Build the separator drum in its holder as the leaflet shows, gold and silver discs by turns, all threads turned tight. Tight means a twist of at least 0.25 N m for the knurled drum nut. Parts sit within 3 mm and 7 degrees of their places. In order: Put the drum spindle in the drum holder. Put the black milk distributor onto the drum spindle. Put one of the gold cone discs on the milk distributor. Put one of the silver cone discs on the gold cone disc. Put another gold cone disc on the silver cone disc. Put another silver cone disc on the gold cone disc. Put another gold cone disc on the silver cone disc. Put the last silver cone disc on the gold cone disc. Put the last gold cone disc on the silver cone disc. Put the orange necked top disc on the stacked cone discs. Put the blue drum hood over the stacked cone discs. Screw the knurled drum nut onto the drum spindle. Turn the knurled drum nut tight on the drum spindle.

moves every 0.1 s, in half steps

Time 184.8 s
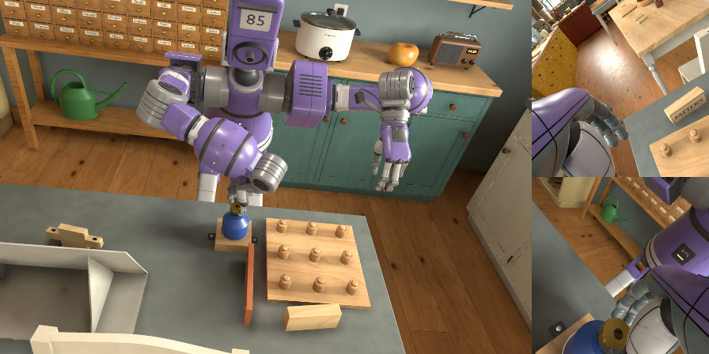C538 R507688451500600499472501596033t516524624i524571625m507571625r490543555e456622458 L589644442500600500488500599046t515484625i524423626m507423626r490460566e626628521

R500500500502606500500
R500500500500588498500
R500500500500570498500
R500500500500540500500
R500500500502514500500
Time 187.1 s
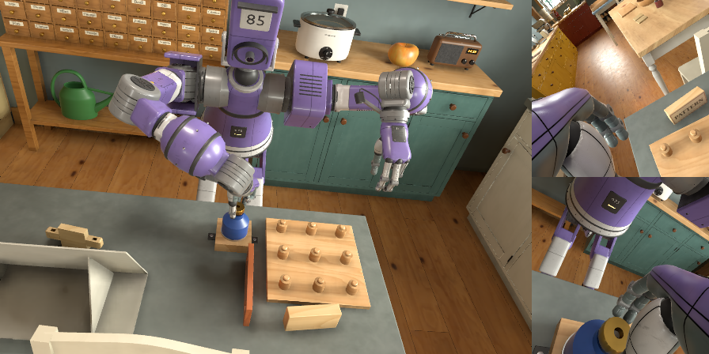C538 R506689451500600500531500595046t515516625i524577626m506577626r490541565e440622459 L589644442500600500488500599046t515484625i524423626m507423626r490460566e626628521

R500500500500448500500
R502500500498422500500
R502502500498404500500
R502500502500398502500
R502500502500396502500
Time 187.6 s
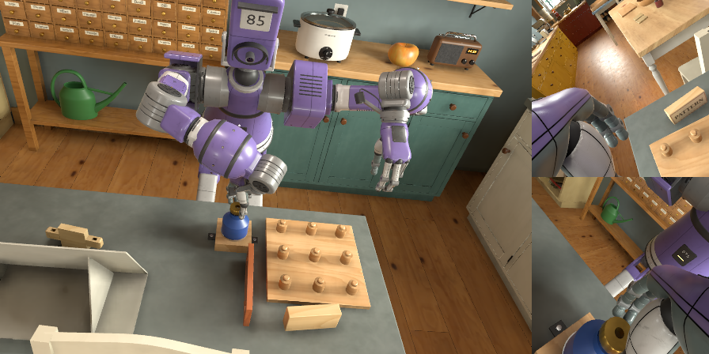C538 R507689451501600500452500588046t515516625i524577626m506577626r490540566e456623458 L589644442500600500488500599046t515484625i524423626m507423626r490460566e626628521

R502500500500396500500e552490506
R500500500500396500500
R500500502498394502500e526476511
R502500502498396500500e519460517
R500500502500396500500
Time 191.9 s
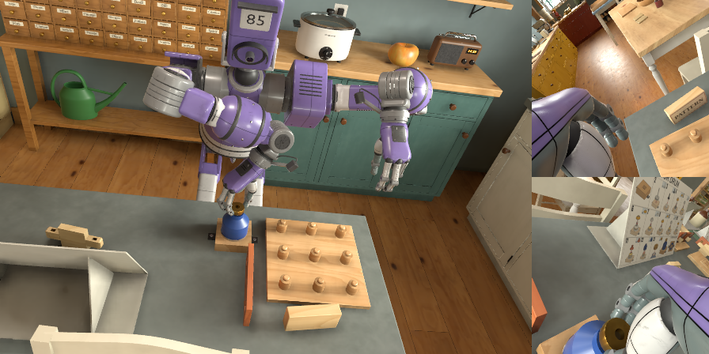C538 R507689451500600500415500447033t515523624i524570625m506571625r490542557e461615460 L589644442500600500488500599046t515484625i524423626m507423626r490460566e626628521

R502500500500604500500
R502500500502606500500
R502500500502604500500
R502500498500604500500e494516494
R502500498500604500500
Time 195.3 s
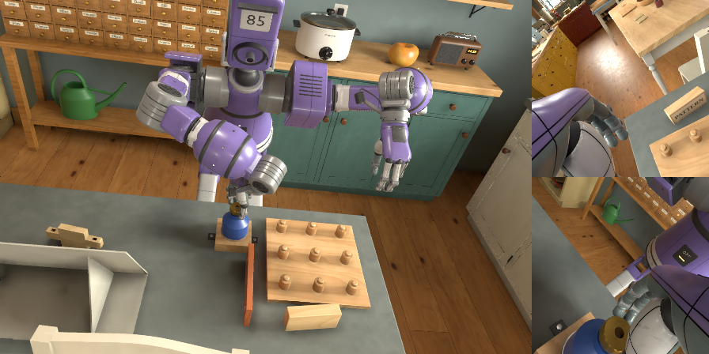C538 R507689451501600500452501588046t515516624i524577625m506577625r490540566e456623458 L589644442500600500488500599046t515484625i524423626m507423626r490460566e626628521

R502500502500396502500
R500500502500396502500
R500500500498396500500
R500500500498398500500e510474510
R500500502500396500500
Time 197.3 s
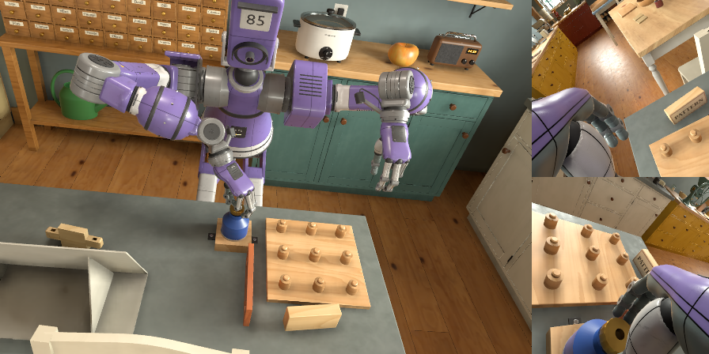C538 R506689451500600499579500438046t515516624i524577625m506577625r490540566e415617471 L589644442500600500488500599046t515484625i524423626m507423626r490460566e626628521

R500500498502498498500
hold
hold
Rt500503500i500497500m500497500
Rt500505500i500495500m500495500
Ri500495500m500495500
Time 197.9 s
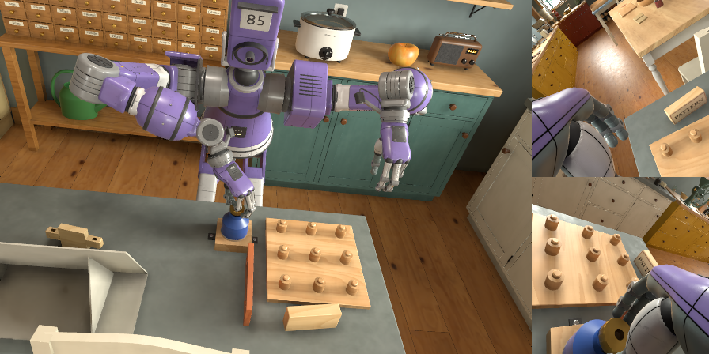C538 R506689451501600500579500439041t515519624i524574625m506574625r490540566e415617471 L589644442500600500488500599046t515484625i524423626m507423626r490460566e626628521

Rt500505500i500495500m500495500
Rt499500500i500499500m500499500
Rt500506499i500497499m500497499r500500499
Rt501513497i499494498m500494497r500500497
Rt501517496i499492498m500492497
R500500500500504500500r500500497
R500500500500526500500t501516496i499491498m500492498r500500497e516492495
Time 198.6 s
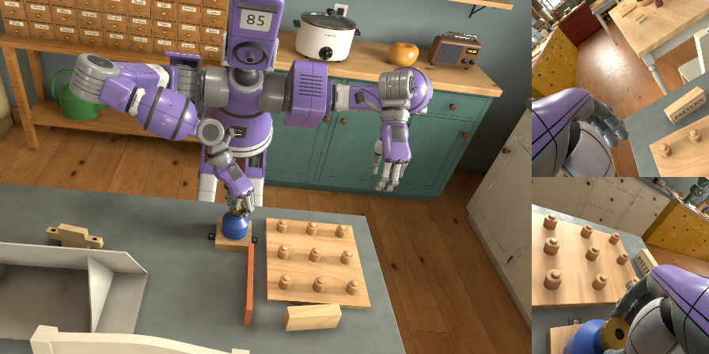C538 R506689451501600500577500436033t515523624i524571625m506571625r490540563e415617471 L589644442500600500488500599046t515484625i524423626m507423626r490460566e626628521

R500502502500554502500r500500497
R500502502500578502500r500500497
R502502500500596500500t502516497r500500497e585480469
R502500500500604500500
R502500500500604502500t503516497r500501498
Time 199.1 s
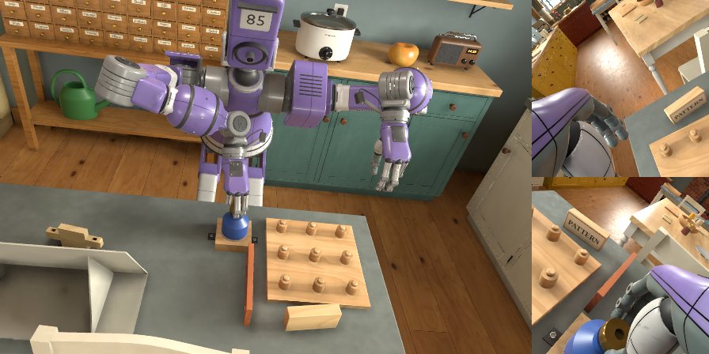C538 R506689451501600500506500400033t514523624i524570625m506571625r490540558e432613465 L589644442500600500488500599046t515484625i524423626m507423626r490460566e626628521

R502502500500606502500e611488480
R502502500500604502500
R502500502500604502500t504516496i499492499r500501499
R502500500500606502500
R502502500500606500500t503514497i499492499m499493498
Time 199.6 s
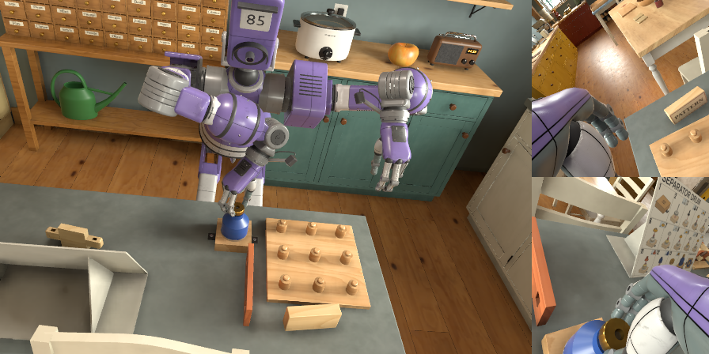C538 R507689451500600499420500439033t515523624i524571625m506571625r490542557e456614461 L589644442500600500488500599046t515484625i524423626m507423626r490460566e626628521

R502502500502602500500i499493498r499501499e548514498
R502502500502606500500t503512497m500494498e546494508
R502500500502604500500
R502500500500606500500i499493499
R502502498500604500500t502515497i499491499m500492498e500520492
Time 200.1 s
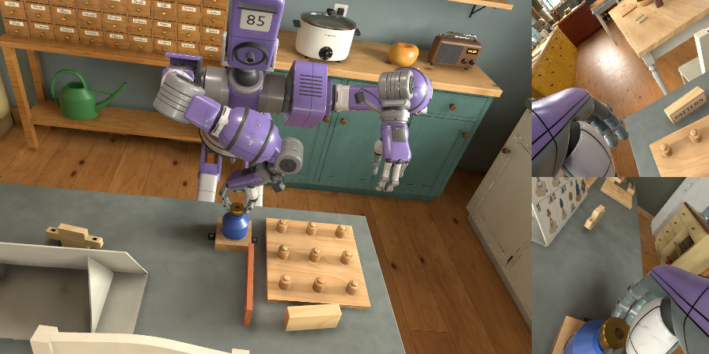C538 R507689451500600499405500532033t516523624i524571625m506571625r489543556e465617460 L589644442500600500488500599046t515484625i524423626m507423626r490460566e626628521

R500500498502602498500i499490498
R500500498500604498500t502516497
R500502498500604498500t502515497
R500502498500604498500t502513497i499492498
R500500498500606498500t502512497i499493498m499493498
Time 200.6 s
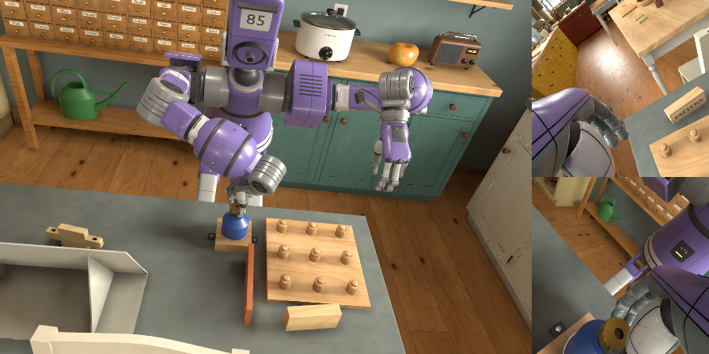C538 R506689451500600499475501597033t516523624i524571625m506571625r489543556e457621458 L589644442500600500488500599046t515484625i524423626m507423626r490460566e626628521

R500500498502604498500t502511497m499494498
R500500498502586498500i499493499m500494498
R500500500500566498500t501514497i499492499m500493498
R500500500500538498500t501515497i499491499
Rt501516497i498491498m500492498
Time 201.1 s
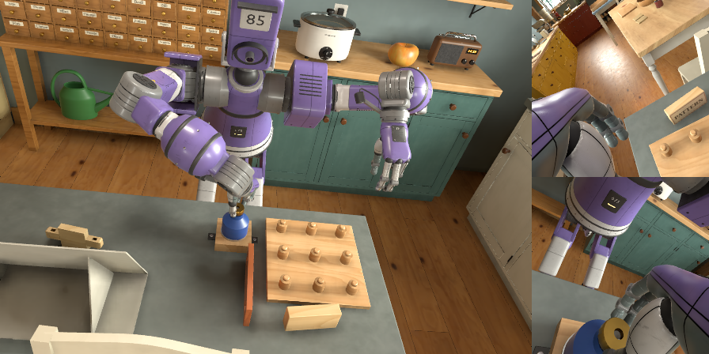C538 R506689451500600500534500594033t516523624i524571626m506570625r489543556e441620460 L589644442500600500488500599046t515484625i524423626m507423626r490460566e626628521

Rm500493498
Rt501515497i499492498
Rt501510498i499494499m500495499
Rt500504500i500498500m500498500
Rt500499500i500501500m500501500
Rt500499500i500501500m500501500
Rt500498500i500502500m500502500
Rt500498500i500502500m500502500
Rt500495500i500505500m500505500r500499502
Rt499496500r500499505
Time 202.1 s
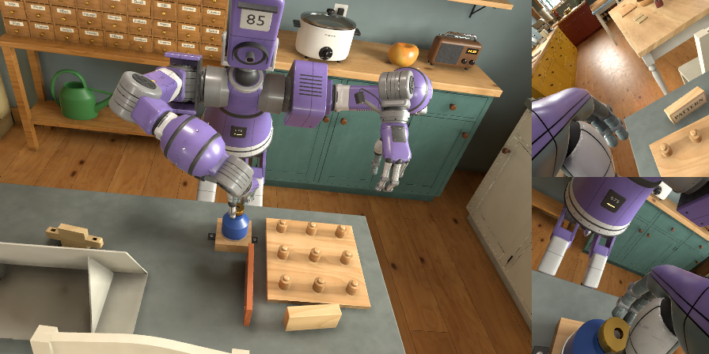C538 R506689451501600500534500594043t516518625i524576626m506575626r489542557e441620460 L589644442500600500488500599046t515484625i524423626m507423626r490460566e626628521

Rr501497506
Rr501498506
Rr500499505
hold
R500500500500496500500r500500502
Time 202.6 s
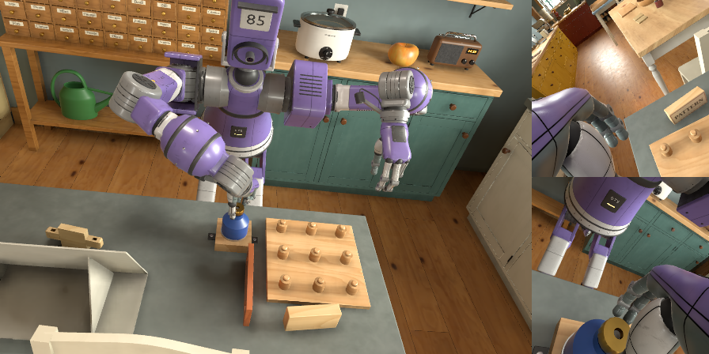C538 R506689451501600500534500594046t515516625i524578626m506577626r490540565e441620460 L589644442500600500488500599046t515484625i524423626m507423626r490460566e626628521

R500500500500474500500
R500500500498448500500
R502500500498422500500e564502492
R502500500500404502500
R502500500500396502500
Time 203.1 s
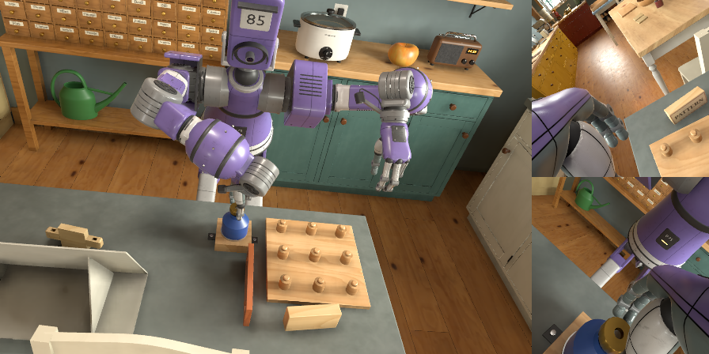C538 R507689451501600500471500596047t515516625i524578626m506577626r490540566e453621458 L589644442500600500488500599046t515484625i524423626m507423626r490460566e626628521

R502500500500396500500
R502500500498394500500
R502500502498396502500e538484509
R500500502498394502500
R500500502500396502500
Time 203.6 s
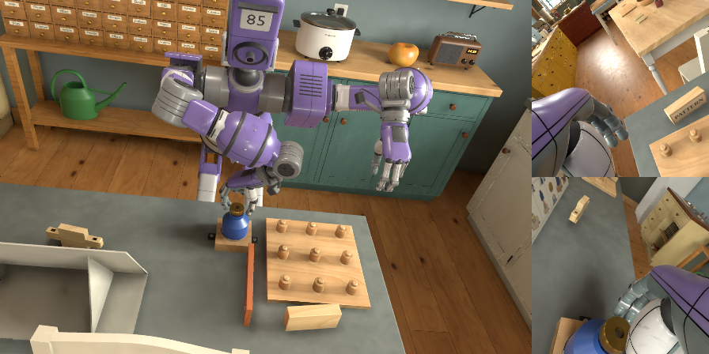C538 R507689451500600500404500528047t515516625i524578626m506577626r490540566e464620459 L589644442500600500488500599046t515484625i524423626m507423626r490460566e626628521

R500500500500398500500e498472510
R500500500500396500500
R498498502500398500500
R500500502500396500500
R500500502500396500500
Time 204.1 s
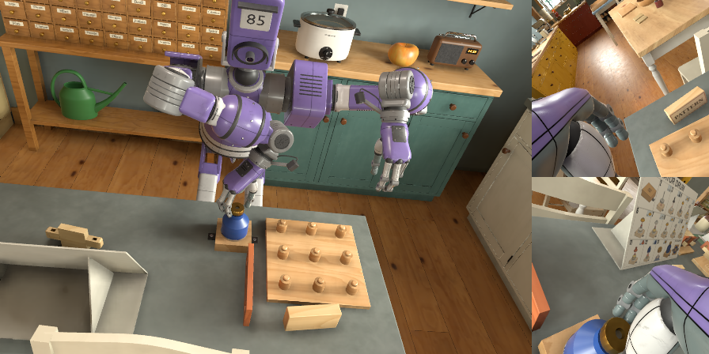C538 R507689451500600500417500444047t515516625i524578626m506577626r490540566e459614461 L589644442500600500488500599046t515484625i524423626m507423626r490460566e626628521

R498500502500396500500e436480508
R498500500500398498500
R498500500500398498500
R498500500500396500500e399504517
R498500500500398500500
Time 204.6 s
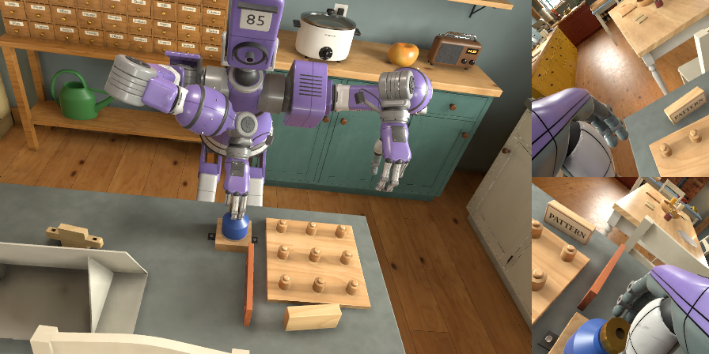C538 R507689451499600500511500401047t515516625i524578626m506577626r490540566e438612464 L589644442500600500488500599046t515484625i524423626m507423626r490460566e626628521

R498500500500398498500e391516530
R498500498502400498500
R498500498502416498500
R498500496500434498500
R500500496500464498500
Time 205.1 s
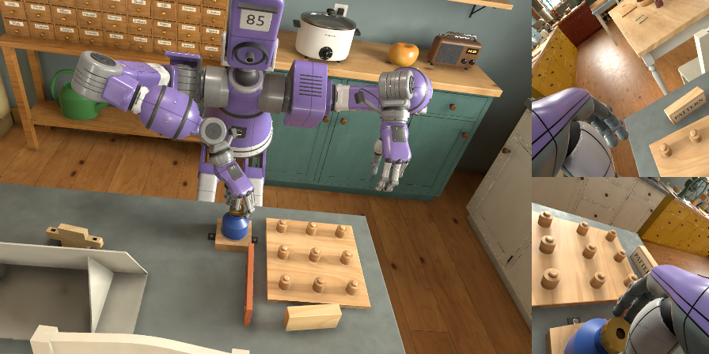C538 R506689451500600499578500437047t515516625i524578626m506577626r490540566e417616471 L589644442500600500488500599046t515484625i524423626m507423626r490460566e626628521

hold
hold
hold
Rt500506500i500494500m500494500
hold
Ri500494500m500494500
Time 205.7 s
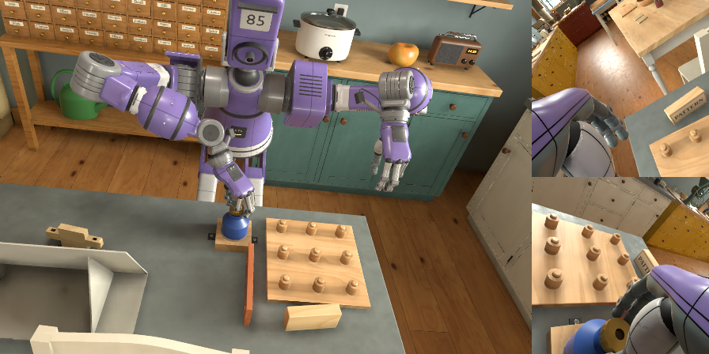C538 R506689451500600500579500438038t515520625i524573626m506573626r490540566e416616471 L589644442500600500488500599046t515484625i524423626m507423626r490460566e626628521

Rt500501500i500498500m500499500
Rt500506499i499497499m500496499
Rt501511498i499495499m500494498r500500497
R500500500500514500500t501512498i499494499
R500500500500538500500t501513498i500493499m500492498r500500497e520492491
R500500502500566500500r500500497
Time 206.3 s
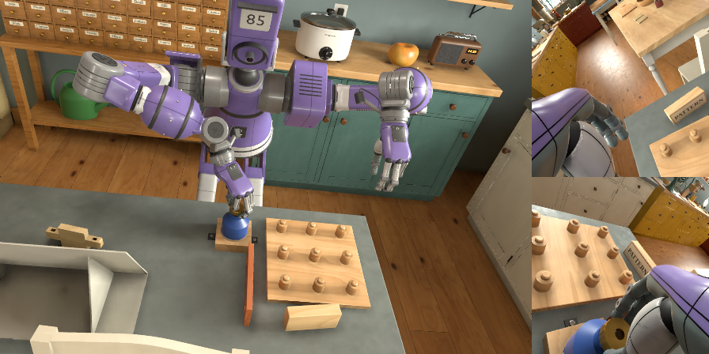C538 R506689451500600500565500424033t515523625i524570626m506571626r490540562e417616470 L589644442500600500488500599046t515484625i524423626m507423626r490460566e626628521

R500500502500588502500t501511498
R502500500500600502500t501509498i499494499m500493498r500500497e593480467
R502500500500604500500t501508498i499495499m500494498r500501497
R500500500500606500500t502507498i499496499e611484480
R500500502500606502500t502506499m499496499
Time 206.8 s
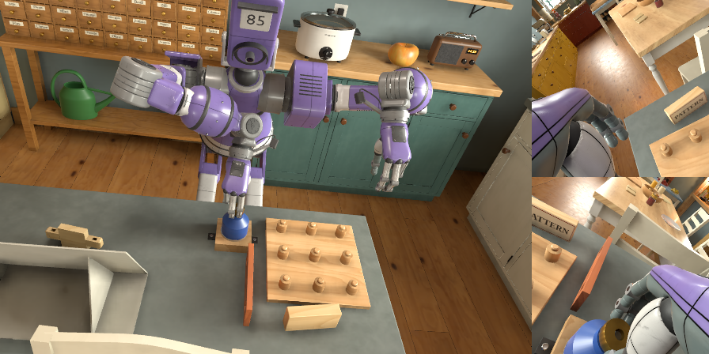C538 R506689451501600500477500403034t515522624i524570625m507571626r490541558e441612463 L589644442500600500488500599046t515484625i524423626m507423626r490460566e626628521

R502500502500602502500i499497499r500501499
R502500502500604502500t502510498i499495499m500494498e582512491
R502500502502606502500t502512498m500493498r500501499
R502500500502604502500i499494499r500501499
R502500500500606500500e544520495
